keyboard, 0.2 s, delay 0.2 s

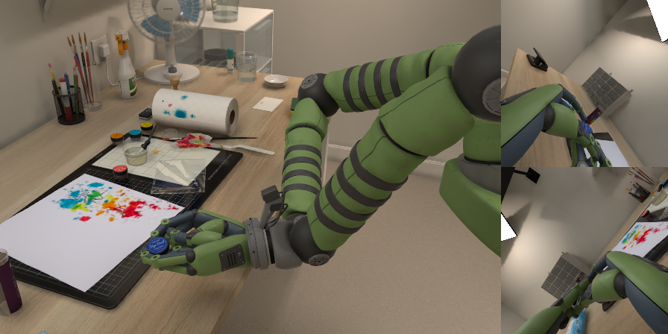R -140 536 651, -70 -2 -72, -71 -11 70, 15, tips 15 21 148, 15 66 144, 7 37 68. L -145 520 653, -83 23 51, 53 7 84, 33, tips 16 -7 146, 15 -74 143, 6 -34 79. Camera 646, 0 50 87, 100 -1 0

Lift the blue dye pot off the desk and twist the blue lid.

R> x15 L> s2 i5 e2 l1 x1
